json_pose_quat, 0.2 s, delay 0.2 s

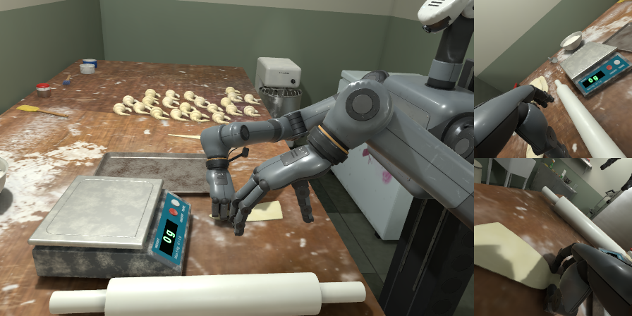R 555 -17 -1, 0 0 -100, -10 99 0, 10, tips 17 27 107, 25 63 109, 6 44 75, -13 40 66. L 518 331 252, 0 0 -100, -100 0 0, 96, tips 17 13 122, 29 -106 123, 6 -107 125, -18 -107 121. Camera 656 805 590, -13 -89 -44, -99 11 7
{"right": {"position": [0.555, -0.017, -0.001], "rotation": [0.001, -0.051, 0.999, -0.001], "gripper": 0.010, "thumb": [0.017, 0.027, 0.107], "index": [0.025, 0.063, 0.109], "middle": [0.006, 0.044, 0.075], "ring": [-0.013, 0.040, 0.066]}, "left": {"position": [0.518, 0.331, 0.252], "rotation": [0.000, -0.707, 0.707, 0.000], "gripper": 0.096, "thumb": [0.017, 0.013, 0.122], "index": [0.029, -0.106, 0.123], "middle": [0.006, -0.107, 0.125], "ring": [-0.018, -0.107, 0.121]}}

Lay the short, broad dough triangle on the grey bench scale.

{"right": {"position": [0.555, -0.018, -0.005], "rotation": [0.000, -0.051, 0.999, -0.003], "gripper": 0.000, "thumb": [0.018, 0.035, 0.105], "index": [0.025, 0.055, 0.106], "middle": [0.006, 0.044, 0.070], "ring": [-0.013, 0.040, 0.061]}, "left": {"position": [0.519, 0.331, 0.251]}}
